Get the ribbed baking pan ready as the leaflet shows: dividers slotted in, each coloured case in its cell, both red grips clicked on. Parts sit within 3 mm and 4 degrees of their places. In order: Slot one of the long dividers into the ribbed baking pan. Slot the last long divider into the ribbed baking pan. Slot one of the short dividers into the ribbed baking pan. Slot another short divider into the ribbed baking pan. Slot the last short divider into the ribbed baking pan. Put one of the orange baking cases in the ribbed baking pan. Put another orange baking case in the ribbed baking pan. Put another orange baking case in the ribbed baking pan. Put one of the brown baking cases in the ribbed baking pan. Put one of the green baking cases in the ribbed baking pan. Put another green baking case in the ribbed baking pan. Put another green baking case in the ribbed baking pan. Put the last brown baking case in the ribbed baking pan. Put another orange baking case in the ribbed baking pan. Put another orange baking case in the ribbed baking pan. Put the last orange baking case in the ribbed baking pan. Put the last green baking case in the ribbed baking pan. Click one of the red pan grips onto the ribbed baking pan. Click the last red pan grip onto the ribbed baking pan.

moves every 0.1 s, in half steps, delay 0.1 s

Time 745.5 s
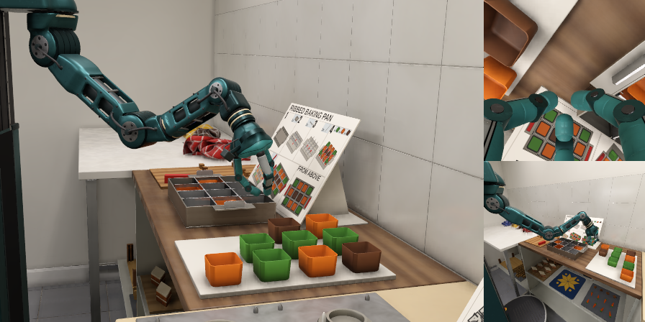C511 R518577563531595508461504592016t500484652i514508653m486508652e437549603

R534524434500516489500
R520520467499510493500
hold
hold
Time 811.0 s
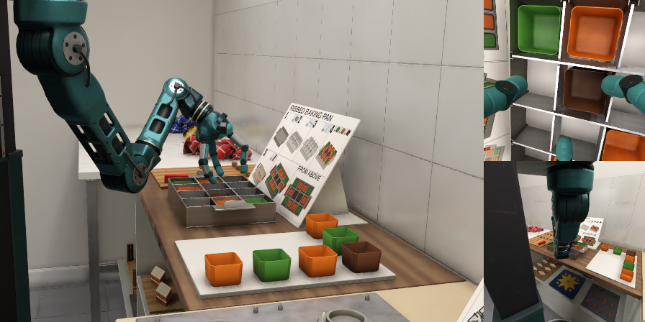C511 R497575598528596494407529522081t500451653i543525652m458524653e438568562

R584500398497542501500
R583500400498542499500
R585498401500542500500
R583498400500542500500
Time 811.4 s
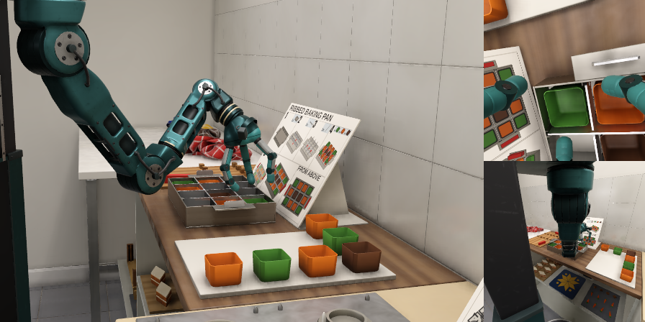C511 R514575577524596486417528549081t500451653i543525652m458524653e449566556

R583498400500540500500
R584500398500540500500
R586500399500542500500
R585500401500542500500
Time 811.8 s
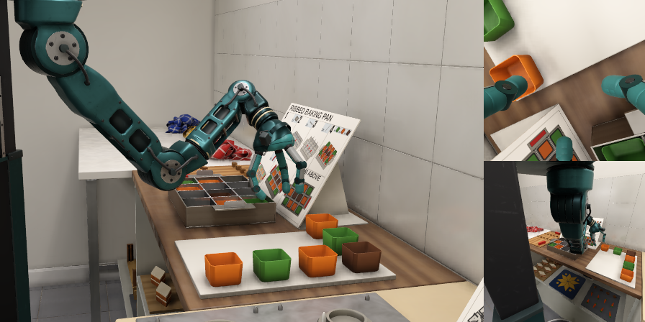C511 R531575555518596480435527571081t500451653i543525652m458524653e462560550

R583500400500542500500
R583500400500540500500
R580502403501538498500
R574504412503536499500
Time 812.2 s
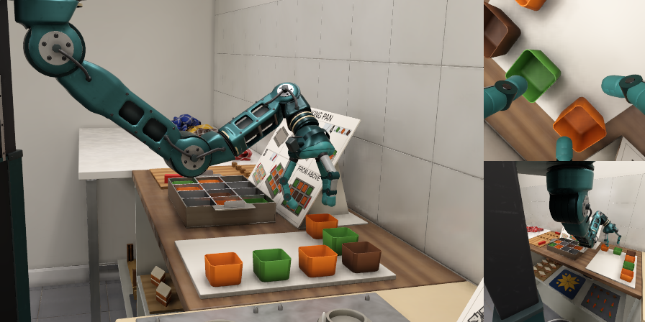C511 R548576535511596476459526587081t500451653i543525652m458524653e477549542

R557506431501528498500
R540508452500520500500
R521506476500510500500
hold
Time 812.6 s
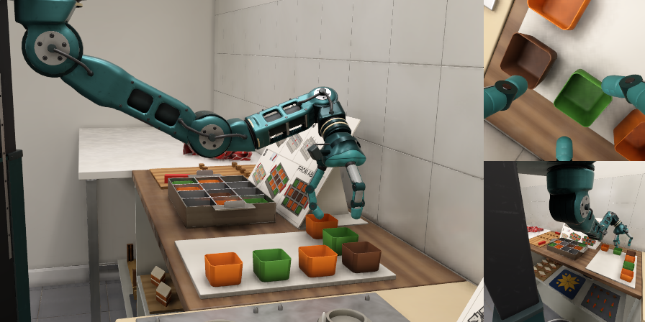C511 R557577523507597475473526593081t500451653i543525652m458524653e486539538

hold
hold
hold
R498524499
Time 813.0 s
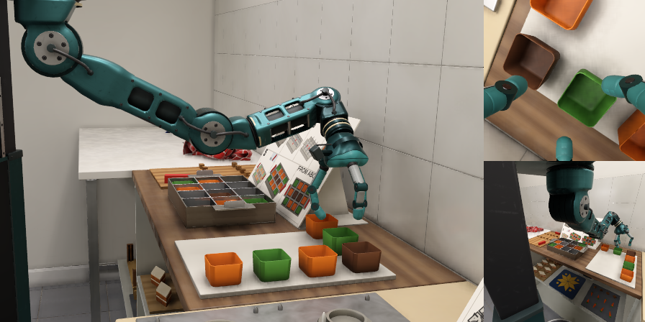C511 R557577524507597475473526593081t500451653i543525652m458524653e485539538

R498546499
R498552499
R500538500
R500522500
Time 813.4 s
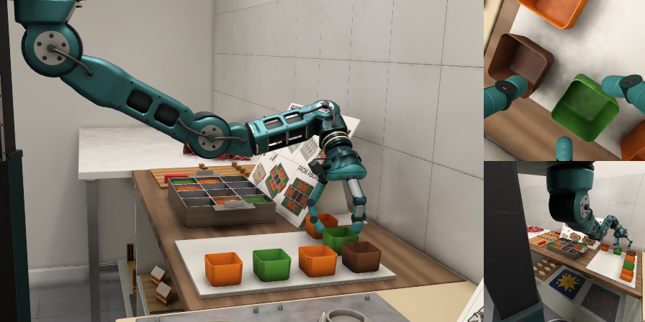C511 R557585523507597475473526593081t500451653i543525652m458524653e484541537

hold
hold
hold
R500500500t500505500i496498500m504497500
hold
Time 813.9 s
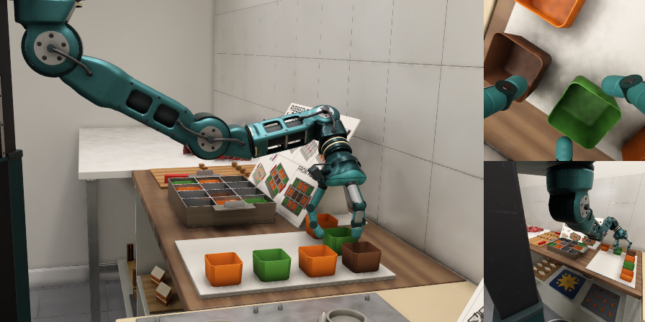C511 R557587523507597475473526593080t500452653i542524652m458524653e484541537

Rt500505500i496498500m504497500
Rt500501500i499499500m502499500
Rt500506499i494496499m507496499
Rt500502500i498499500m502499500
